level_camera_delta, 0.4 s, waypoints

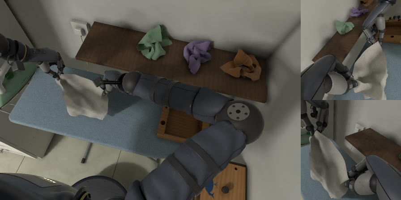R -131 690 398, -38 91 -14, -28 3 96, 0, tips 16 41 125, 25 49 125, 7 49 126, -10 43 56, -22 42 51. L -298 644 433, 11 99 -13, -76 0 -64, 0, tips 17 -41 125, 18 -52 126, 6 -44 123, -10 -43 56, -22 -41 51. Base. Camera 1833, 6 88 47, 100 -7 0

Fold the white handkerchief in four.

R509486521507512475501t502524489i495489495m498487492r499500500l501499501 L497518525503475504501t501475489i502516494m499507495r500500500l500500500 B500500500
